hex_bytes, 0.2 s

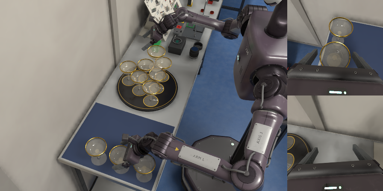R 12 1082 1337, -69 72 3, 4 0 100, 110. L -95 1065 567, -66 74 16, 23 0 97, 110. Camera 1178, 0 76 64, 100 -1 0

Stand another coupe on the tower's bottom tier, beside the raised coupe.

8008008008008008000047D78028667FF7F5800412
